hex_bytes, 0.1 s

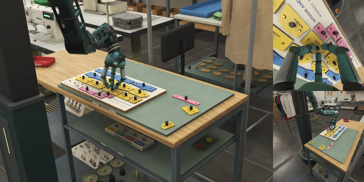R -146 667 1514, -19 98 -11, -88 -12 46, 20, tips 0 -19 152, 15 9 152, -17 10 152. Base. Camera 725, -2 42 91, 100 5 0

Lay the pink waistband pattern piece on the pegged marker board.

7F87987BF80E7F77D6D84800800800800800800800800800800800800
